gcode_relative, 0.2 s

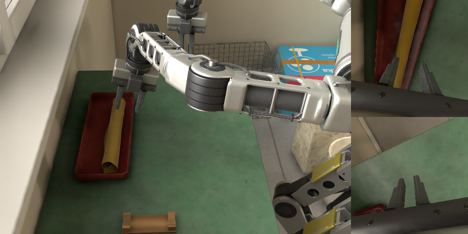R 534 -194 892, 0 0 -100, -99 -16 0, 18. L 595 119 886, 24 8 -97, -91 -33 -25, 41. Base. Camera 154 1038 1631, 25 -75 -61, -95 -32 0

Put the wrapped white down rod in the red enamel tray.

T2 G91 G1 X-20.5 Y-8.1 Z20.6
